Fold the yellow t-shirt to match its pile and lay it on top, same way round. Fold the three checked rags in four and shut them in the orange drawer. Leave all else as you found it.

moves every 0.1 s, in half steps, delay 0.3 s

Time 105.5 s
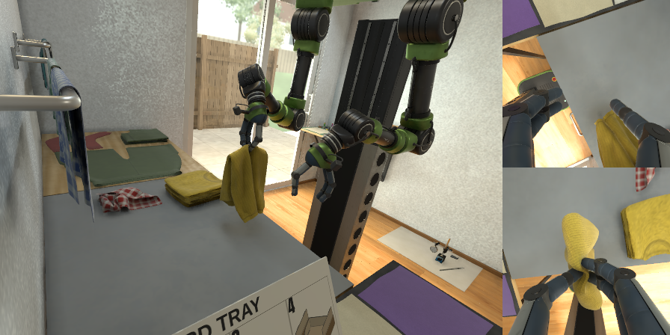C521 R501563470489599492443500582000t500488644i512501645m488504647e546547548 L549580428486598489403484481069t500544645i512458647m488457646e646540482

hold
hold
hold
hold
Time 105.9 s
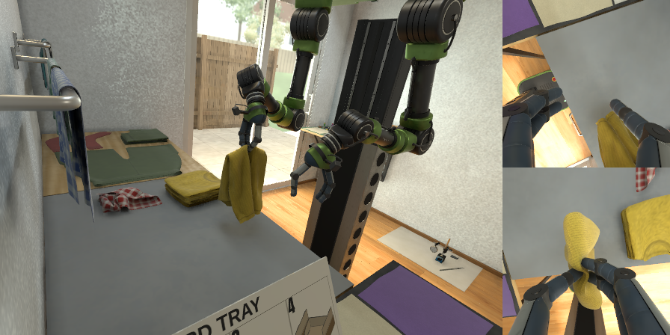C521 R501563470489599492443500582000t500488644i512501645m488504647e546547548 L548581427486598490403484481069t500544645i512458647m488457646e646540482

hold
hold
hold
hold
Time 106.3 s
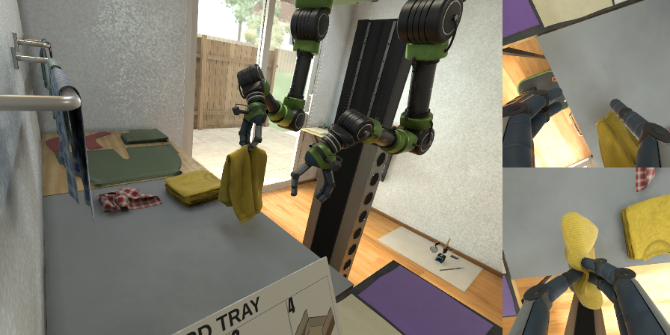C521 R501563470489599492443500582000t500488644i512501645m488504647e546547548 L548580427486598490403484481069t500544645i512458647m488457646e646540482

hold
hold
hold
hold
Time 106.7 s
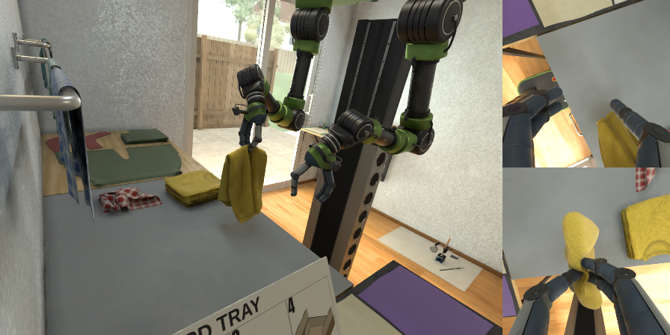C521 R501563470489599492443500582000t500488644i512501645m488504647e546547548 L548580427486598490403484481069t500544645i512458647m488457646e646540482

hold
hold
hold
hold
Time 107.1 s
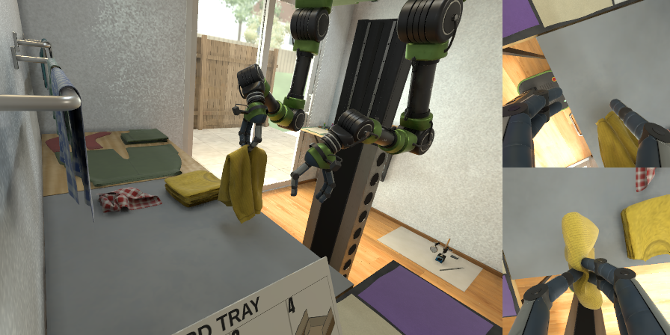C521 R501563470489599492443500582000t500488644i512501645m488504647e546547548 L548580427486598490403484481069t500544645i512458647m488457646e646540482

hold
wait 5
R493494515497510501500 L490498508502504504500
R486488526496518500500 L479500518505506508500
R479484537496526500500 L469500523507510511500
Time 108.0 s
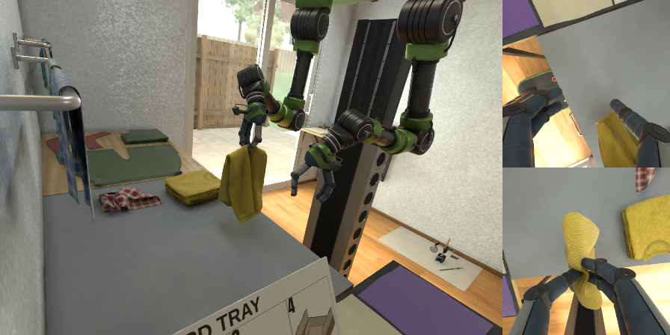C521 R501563470489599492443500582000t500488644i512501645m488504647e546547548 L548580427486598490403484481069t500544645i512458647m488457646e646540482

R480484539496528500500 L468498525506510513500
R479484541494528501500 L466498524506510513500
R477484540493528500500 L468498525506510513500
R477484540493528500500 L468500525506510513500
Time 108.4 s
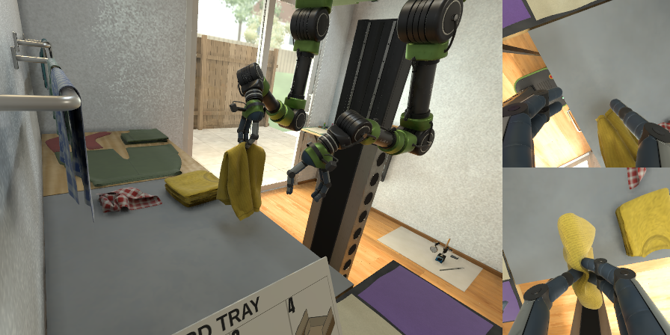C521 R498561475488599491453503588000t500488644i512501645m488504647e548548550 L544581430480598493403479485069t500544645i512458647m488457646e646541480

R477484540494528501500 L468500525506510513500
R477484540494528501500 L466500524509510513500
R480484539494528501500 L466498524509510513500
R478484538494528501500 L466498524509510513500
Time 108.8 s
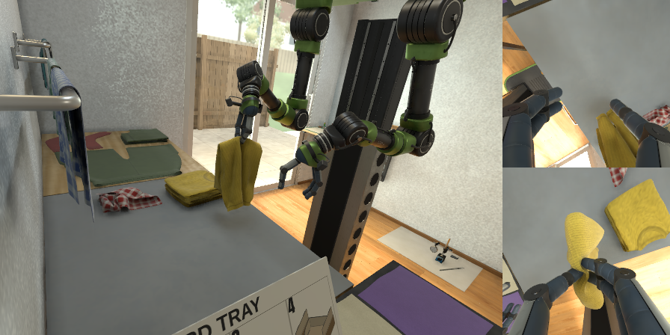C521 R494559481487598489468506595000t500488644i512501645m488504647e552548553 L538581435473596498404473489069t500544645i512458647m488457646e645541479

R478484538494528501500 L466498524506510513500
R477484540494528501500 L466500524506510513500
R479484541494528499500 L468500525506510513500
R481488545497526498500 L471500524506508513500
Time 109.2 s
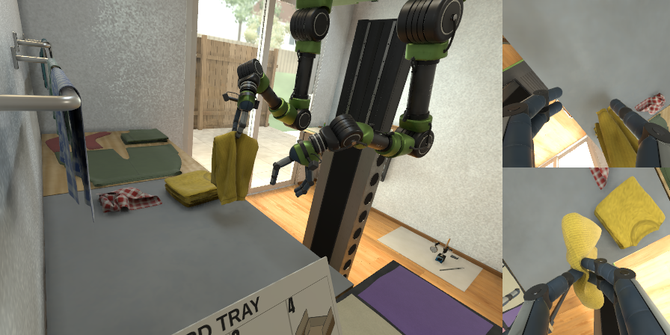C521 R490556488485598488484509598000t500488644i512501645m488504647e555547555 L532580438466594504406467493069t500544645i512458647m488457646e643542477

R485492550498526496500 L474502526507508511500
R488496554499526497500 L476502527505506510500
R488498556500524496500 L476502527505504510500
R488498556500524496500 L476502527505504510500
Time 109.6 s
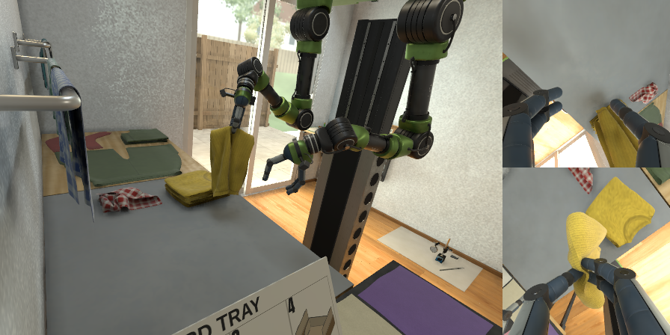C521 R486554495484598488500512599000t500488644i512501645m488504647e558547556 L526581443460591509408460497069t500544645i512458647m488457646e642543476

R487500555500524496500 L476502527505504510500
R488500554500524496500 L476502527504504512500
R489500555499524494500 L476502527504504512500
R488498556500524493500 L476502527505504510500
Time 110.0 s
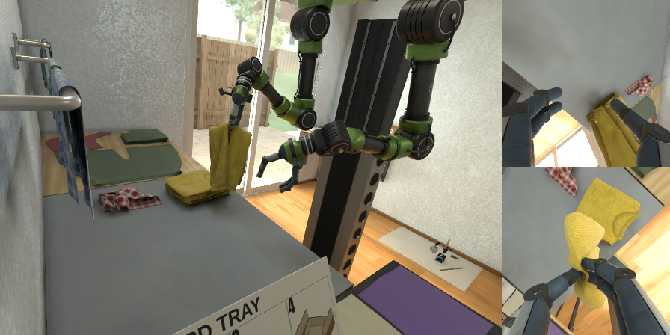C521 R484554504485598490514512598000t500489644i512501645m488504647e562547557 L522581447455588513411455498069t500544645i512458647m488457646e642543474

R488498556501524494500 L476502527505504510500
R487498555501524494500 L476502527505504510500
R487498555500526496500 L476502527505504510500
R488498556500526496500 L476502527505504510500
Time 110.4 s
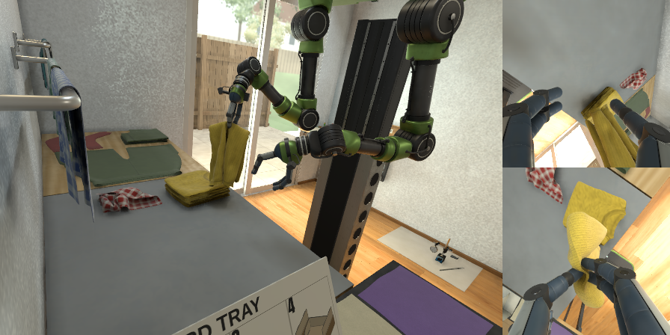C521 R482554513488599491528512595000t500489644i512501645m488504647e564546555 L517582452450585516414450499069t500544645i512458647m488457646e641543472

R488498556500524496500 L476504527505504510500
R488500556500524496500 L476502527504504512500
R488500556500524496500 L476502527504504512500
R488500556501524494500 L476502527505504510500
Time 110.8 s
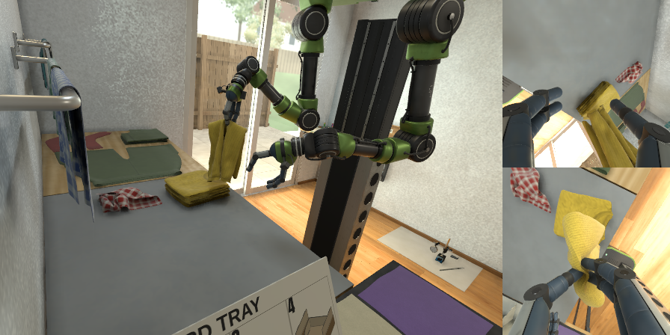C521 R479554523489599493542511590000t500489644i512501645m488504647e565546554 L513582456446582520417445499069t500544645i512458647m488457646e640544470

R488498554501524494500 L476502527505504510500
R487498555499524494500 L476502527505504510500
R488498556499526494500 L476502527505504510500
R488498556500526496500 L476502527505504510500
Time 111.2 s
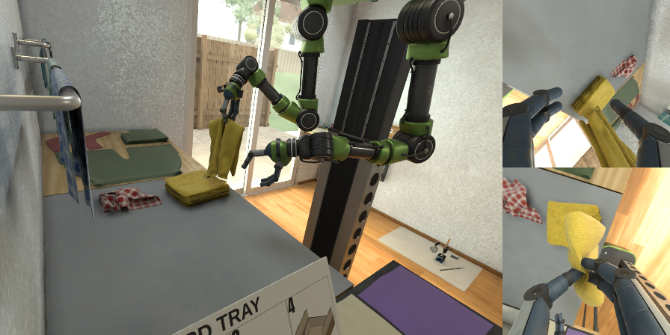C521 R477554532492599494554509584000t500489644i512501645m488504647e564546552 L508583461441578524420440499069t500544645i512458647m488457646e639544468

R489498552501524494500 L478502524504504509500
R493498538 L484502518503504507500
R497498519501508498500
hold
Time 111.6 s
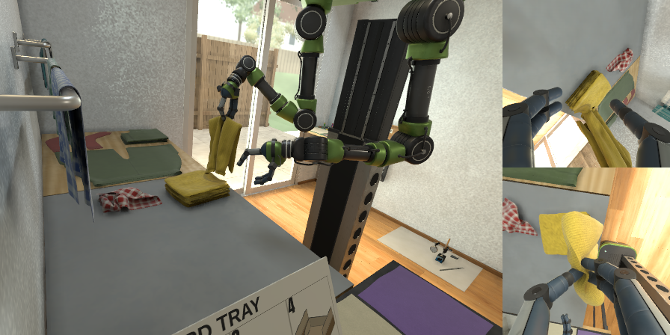C521 R475554541494600495566508575000t500489644i512501645m488504647e561547550 L504583465438573527424435500069t500544645i512458647m488457646e637545467

Rt500528483
hold
hold
hold
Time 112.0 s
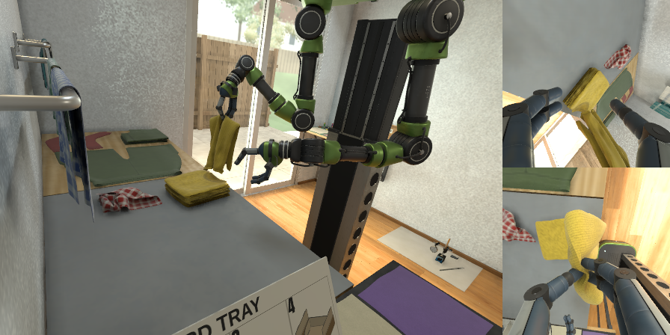C521 R474554544495600495569507572000t500489644i512501645m488504647e560547550 L503583467437572528425434500069t500544645i512458647m488457646e636545466

hold
L504498500
R503500499
hold
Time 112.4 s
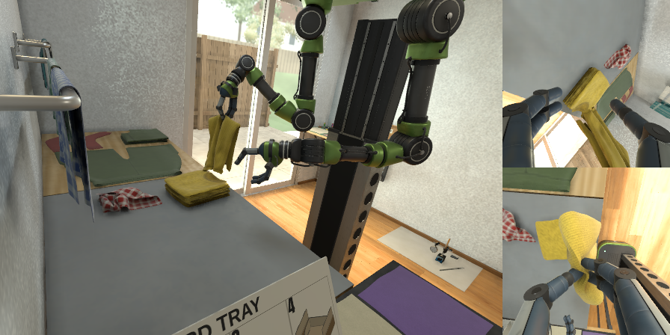C521 R474554544495600495569507573000t500489644i512501645m488504647e560547550 L503583467437572528425434500069t500544645i512458647m488457646e636545466

hold
hold
hold
hold
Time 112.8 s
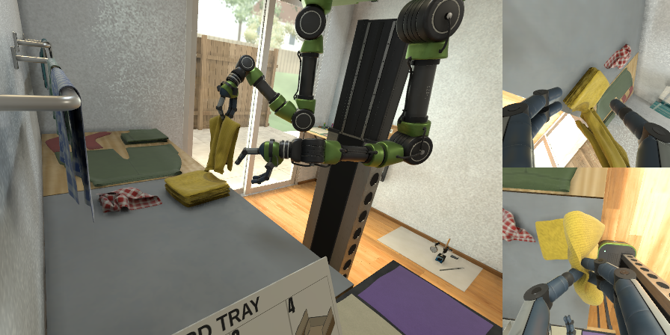C521 R474554543495600495568507573000t500489644i512501645m488504647e561547550 L503583467437572528425434500069t500544645i512458647m488457646e636545467

hold
hold
hold
hold
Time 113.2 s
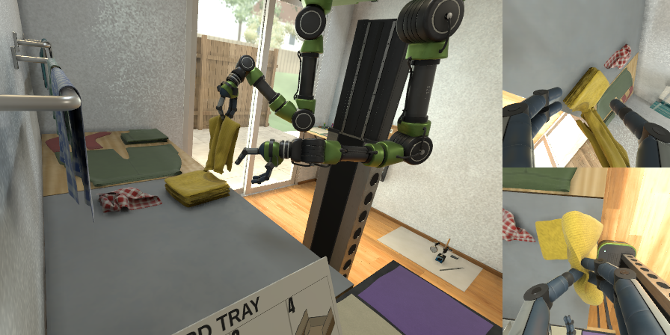C521 R474554543495600495568507573000t500489644i512501645m488504647e561547550 L503583467437572528425434500069t500544645i512458647m488457646e636545467

hold
hold
hold
hold
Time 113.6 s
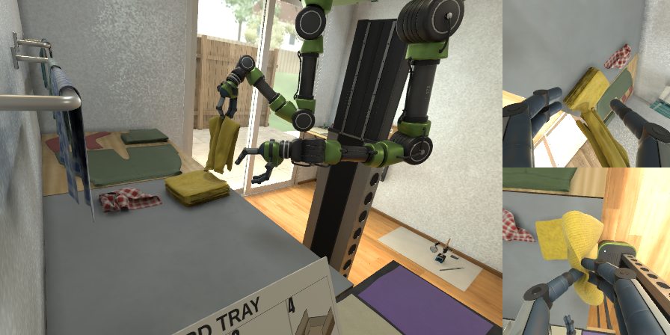C521 R474554543495600495568507573000t500489644i512501645m488504647e561547550 L503583467437572528425434500069t500544645i512458647m488457646e636545467

hold
hold
hold
hold
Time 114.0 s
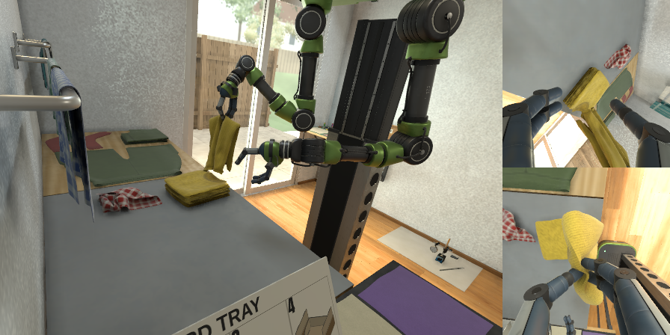C521 R474554543495600495568507573000t500489644i512501645m488504647e561547550 L503583467437572528425434500069t500544645i512458647m488457646e636545467

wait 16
R507500507
R515502514501502498500
R519504519502502497500
R521506520
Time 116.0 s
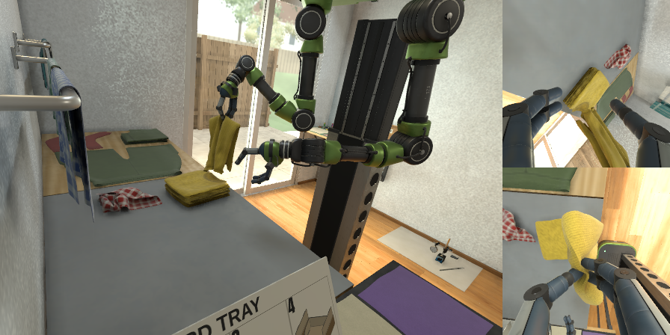C521 R474554544495600495568507573000t500489644i512501645m488504647e561547550 L503583467437572528425434500069t500544645i512458647m488457646e636545467

R521506520502500497500
R519506519502500497500
R511512512504500498500
R503520502505500496500
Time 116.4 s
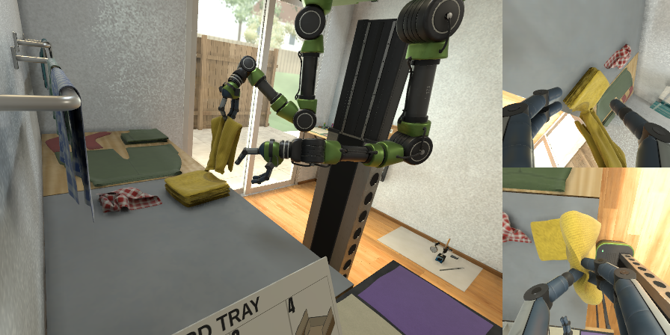C521 R477555547497600496569505572000t500489644i512501645m488504647e563547549 L503583467437572528425434500069t500544645i512458647m488457646e636545467

R496526495505500496500
R494528491505500496500
R487524487505500496500
R484520480505500496500
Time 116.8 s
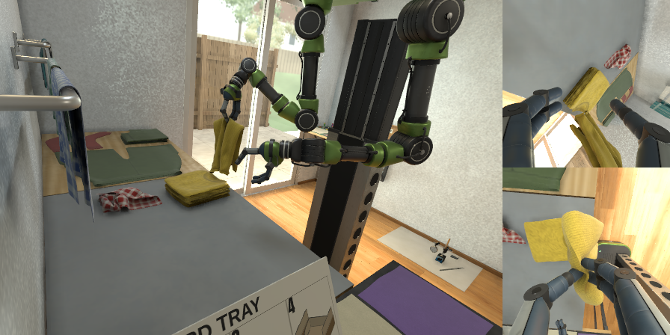C521 R478558548499600499569502572000t500489644i512501645m488504647e564546549 L503583467437572528425434500069t500544645i512458647m488457646e636545467

R477514476505500496500
R478514475505500496500
R478514475506502494500
R478514475506500494500
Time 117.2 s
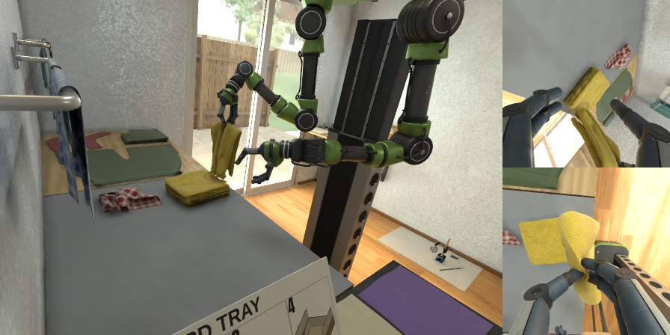C521 R475562545502600502569498572000t500489644i512501645m488504647e563547550 L503583467437572528425434500069t500544645i512458647m488457646e636545467

R478514475505500496500
R477516476505500496500
R480516476505500496500
R479516477505500496500
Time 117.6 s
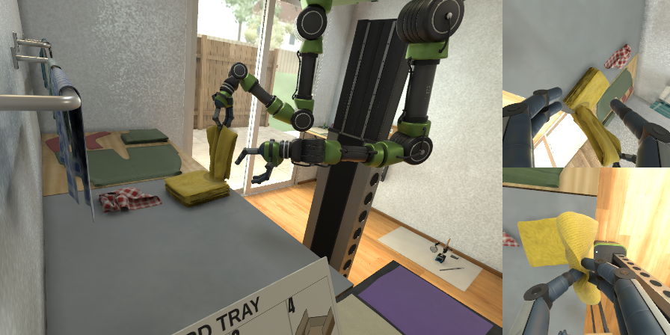C521 R471565541505600505569493572000t500489644i512501645m488504647e558547551 L503583467437572528425434500069t500544645i512458647m488457646e636545467

R480516476505500496500
R480518476506500494500
R480516476506500494500
R481516478506500494500
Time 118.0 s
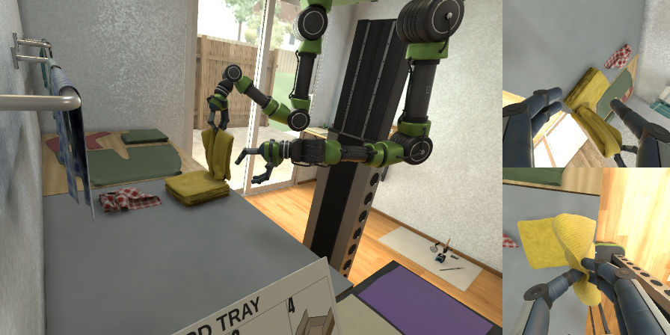C521 R468568537508599508569489572000t500489644i512501645m488504647e553548552 L503583467437572528425434500069t500544645i512458647m488457646e636545467

R481516478505502496500
R481516478505500496500
R480518476505500496500
R480516476505500496500
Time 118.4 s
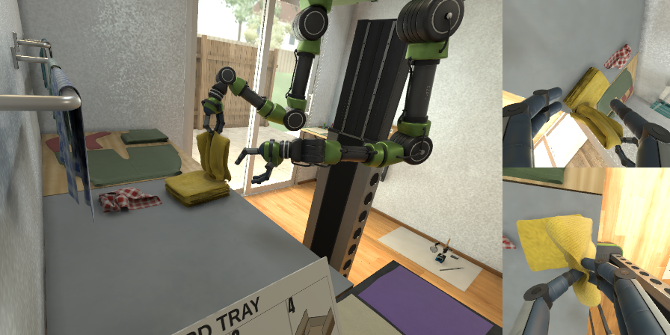C521 R464571533511599512568484571000t500489644i512501645m488504647e548548551 L503583466437572528425434500069t500544645i512458647m488457646e636545467

R481520478505500496500
R481520478505500496500
R482522479506500494500
R481522478506500494500
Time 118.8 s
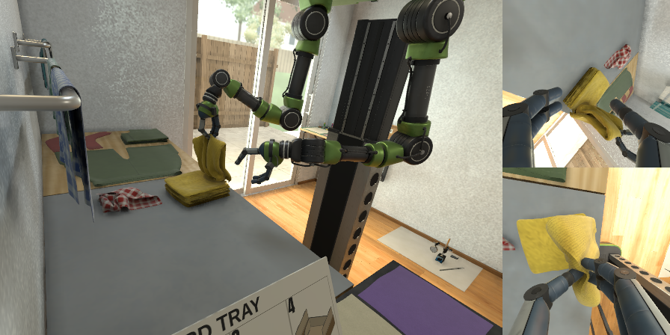C521 R460574529514598515568480571000t500489644i512501645m488504647e543547550 L503583466437572528425434500069t500544645i512458647m488457646e636545467

R481522478506500494500
R481524478505500496500
R481522478505500496500
R483524478505500496500
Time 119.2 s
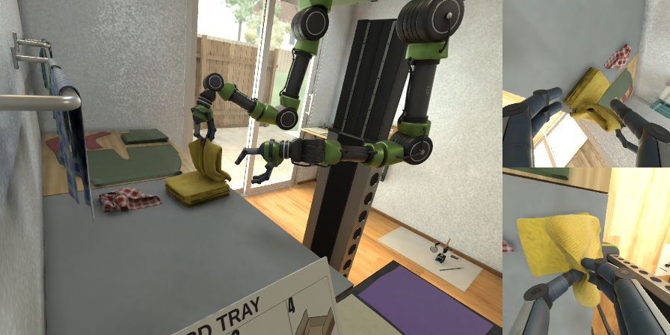C521 R457578525518597518567475570000t500489644i512501645m488504647e538547548 L503583467437572528425434500069t500544645i512458647m488457646e636545467

R482522479505500496500
R482524479506500494500
R481522478506500494500
R481522478
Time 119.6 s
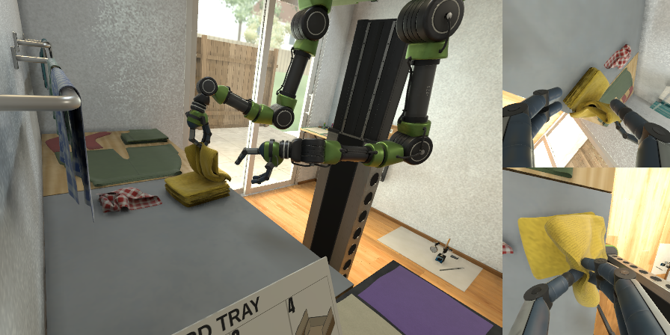C521 R453583522520596521566471569000t500489644i512501645m488504647e533546546 L503583467437572528425434500069t500544645i512458647m488457646e636545467

R482522479505500496500
R486522482505500496500
R486522482505500496500
R486522482
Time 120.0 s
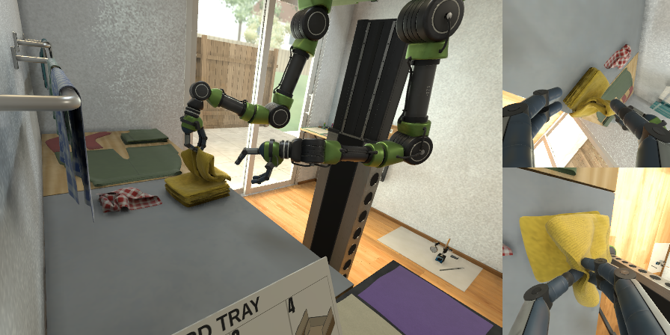C521 R450587518523594524565466568000t500489644i512501645m488504647e528545544 L503583466437572528425434500069t500544645i512458647m488457646e636545467

R486522482504500498500
R485522483504500498500
R486522484505500496500
R486522484
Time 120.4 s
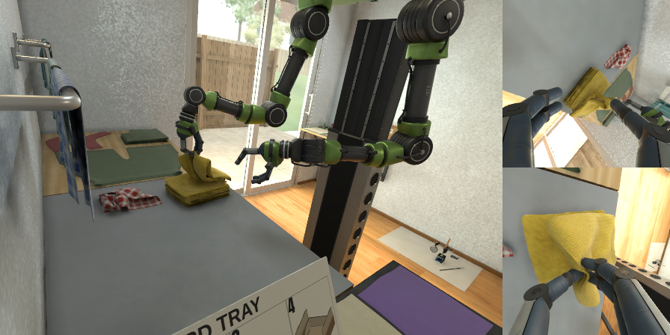C521 R447591515525593527564463567000t500489644i512501645m488504647e524544542 L503583467437572528425434500069t500544645i512458647m488457646e636545467

R486522482505500496500
R487520483
R491514487
hold
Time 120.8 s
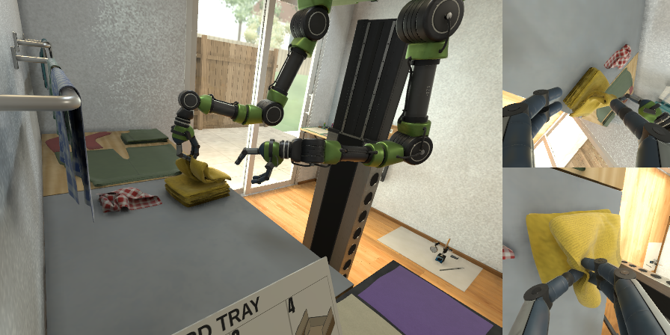C521 R444595512528592529563460566000t500489644i512501645m488504647e520542540 L503583467437572528425434500069t500544645i512458647m488457646e636545467

hold
hold
hold
R496504495501502498500
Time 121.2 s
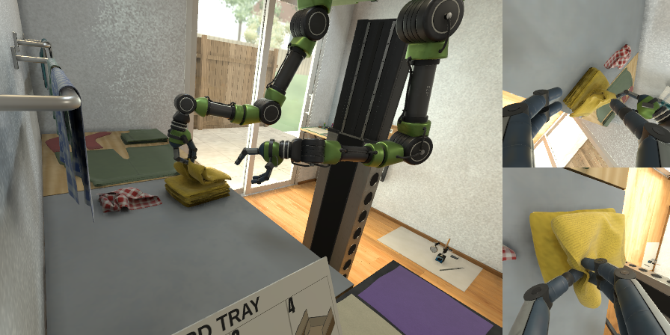C521 R443597511528591530563458566000t500489644i512501645m488504647e518541538 L503583466437572528425434500069t500544645i512458647m488457646e636545467

R490512489502502497500
R486516484
R486518484502500497500
R486518484504500498500
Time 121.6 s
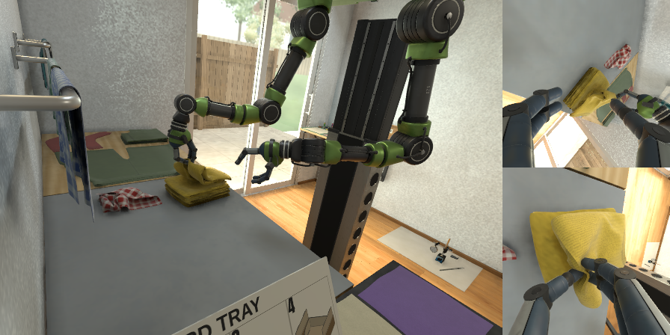C521 R442598510529591530563458565000t500489644i512501645m488504647e517541538 L503583467437572528425434500069t500544645i512458647m488457646e636545467

R486518484
R486518484504500498500
R486518484
R486520484502500497500
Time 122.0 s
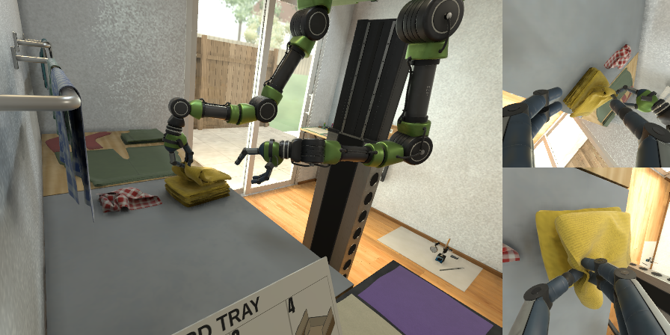C521 R439601507531589532562455564000t500489644i512501645m488504647e512538535 L503583466437572528425434500069t500544645i512458647m488457646e636545467

R486520484
R486520484501500498500
R488522485501500498500
R490522486503500499500
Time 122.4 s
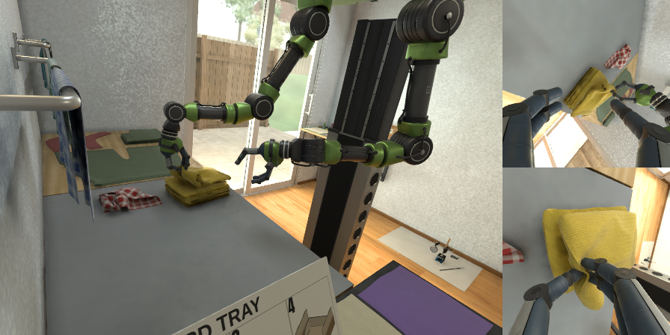C521 R437605505533588534561453564000t500489644i512501645m488504647e507536532 L503583467437572528425434500069t500544645i512458647m488457646e636545467

R490524486503500499500
R489524488503500499500
R489524488501500498500
R490524486501500498500
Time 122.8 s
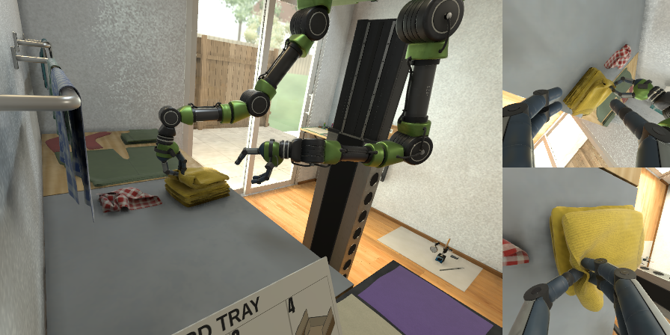C521 R435609502534587535561451563000t500489644i512501645m488504647e503532530 L503583467437572528425434500069t500544645i512458647m488457646e636545467

R491522487501500498500
R494514491
R498506496
hold
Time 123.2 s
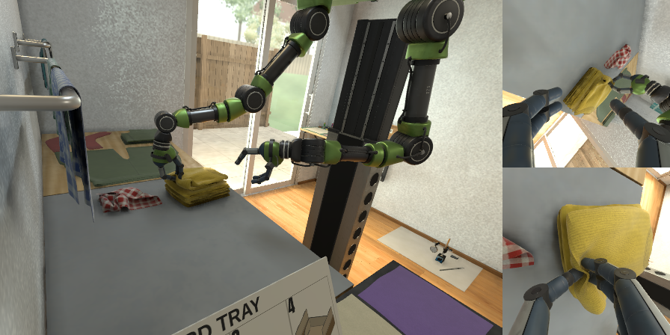C521 R432613500535586536560450562000t500489644i512501645m488504647e497528526 L503583467437572528425434500069t500544645i512458647m488457646e636545467

hold
hold
hold
hold
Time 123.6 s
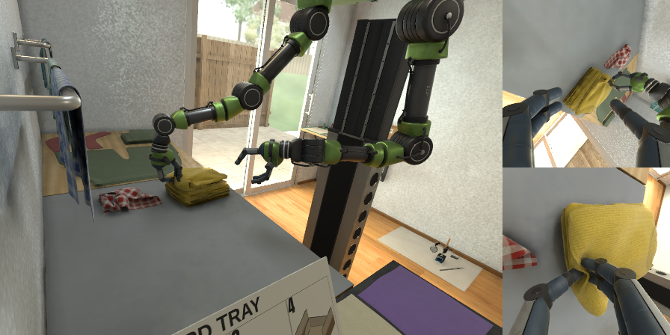C521 R432614500535586536560450562000t500489644i512501645m488504647e496527526 L503583467437572528425434500069t500544645i512458647m488457646e636545467

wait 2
Rt500517491i500491495m500487492
Rt500486503i500523504m500520502
Rt500458503i500547504m500542502
Rt500454503i500555501m500551500
Rt500461499i500541498
Rt500482498m500523497
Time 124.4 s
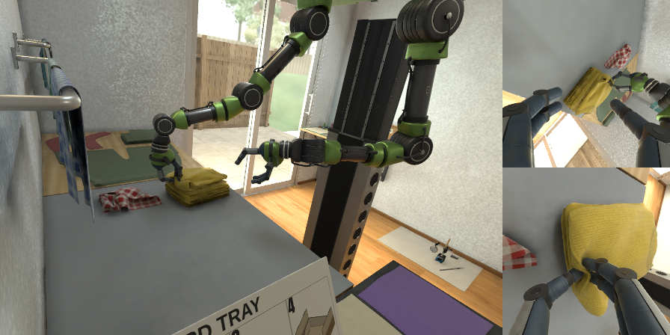C521 R432614500535586536560450562007t500486644i512509646m488510647e496527526 L503583467437572528425434500069t500544645i512458647m488457646e636545467

Rm500509498
hold
hold
hold
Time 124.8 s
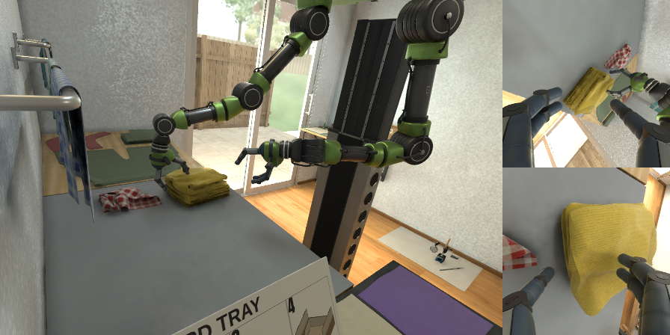C521 R432614500535586536560450562098t500441646i512557647m488556647e496527526 L503583466437572528425434500069t500544645i512458647m488457646e636545467

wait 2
R499484497498500503500
R497468493494498506500
R495454492491498511500
R497448493488498511500
R501448498485494512500
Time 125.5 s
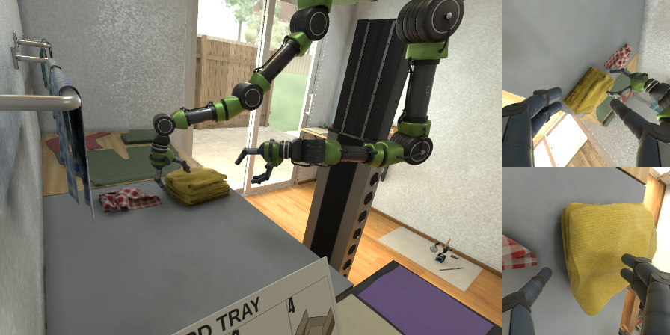C521 R432613499534587535560451563100t500441646i512558646m488558647e497528526 L503583466437572528425434500069t500544645i512458647m488457646e636545467

R508452505482486514500
R515456514479480515500
R518456516476478516500
R517456518476478516500
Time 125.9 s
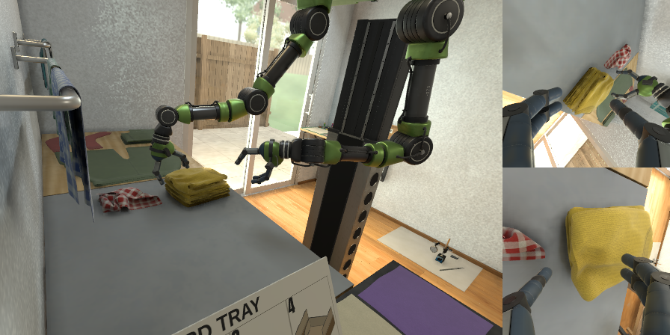C521 R431605498528591530562460568100t500441646i512558646m488558647e505534530 L503583467437572528425434500069t500544645i512458647m488457646e636545467

R518456516476476516500
R517456518476476516500
R517456518474476515500
R517456518473476516500
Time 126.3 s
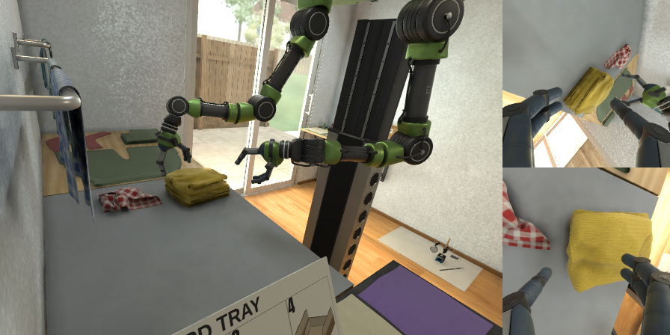C521 R433598500515597519555475579100t500441646i512558646m488558647e515540537 L503583467437572528425434500069t500544645i512458647m488457646e636545467

R517458518475476517500
R517462515479474518500
R514466511485472517500
R512470510488468519500
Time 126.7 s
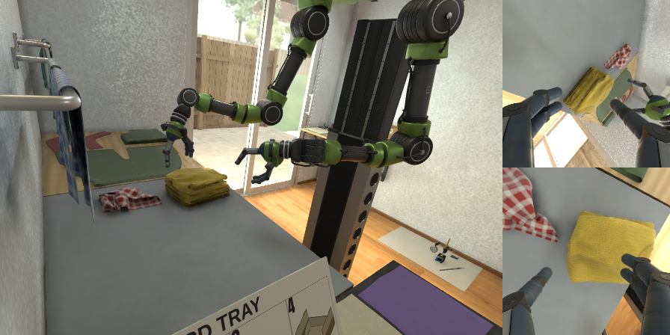C521 R435591503504600506545493589100t500441646i512558646m488558647e523544543 L503583467437572528425434500069t500544645i512458647m488457646e636545467

R512474510489466517500
R513474513491466518500
R513474513491468518500
R513474513490468520500
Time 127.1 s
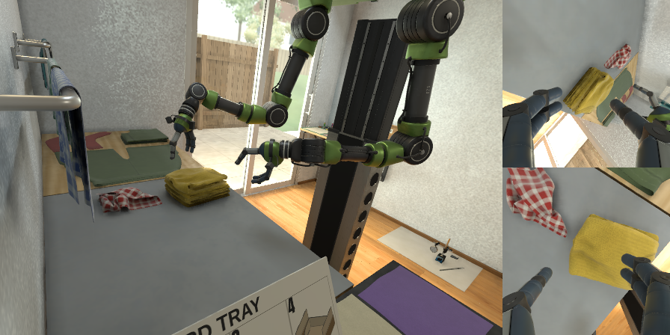C521 R437585505493600497529505596100t500441646i512558646m488558647e529545546 L503583467437572528425434500069t500544645i512458647m488457646e636545467

R512474510490466520500
R512474510490466520500
R512474510490466520500
R511474512490466520500
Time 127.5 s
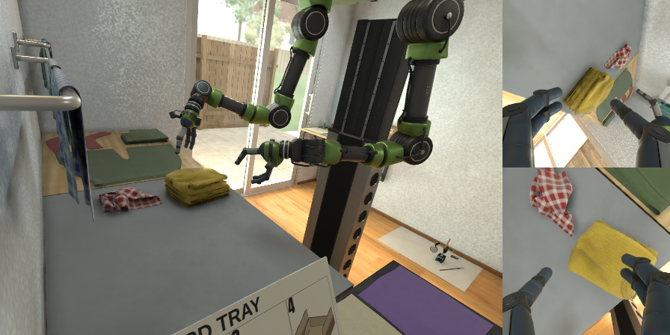C521 R438581506483598489509513599100t500441646i512558646m488558647e533546548 L503583467437572528425434500069t500544645i512458647m488457646e636545467

R511474512491466518500
R511474512491468518500
R511474512491468518500
R509480508491476514500
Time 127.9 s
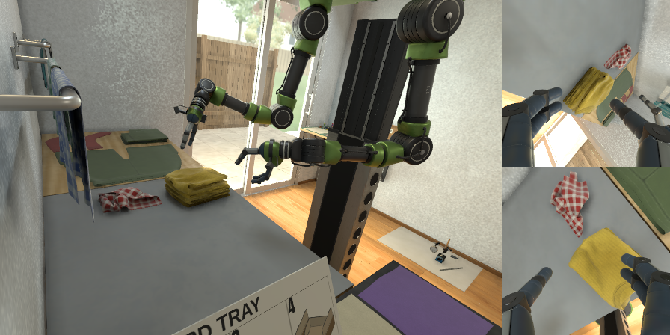C521 R440577508475595479488518597100t500441646i512558646m488558647e535546549 L503583467437572528425434500069t500544645i512458647m488457646e636545467

hold
hold
hold
hold
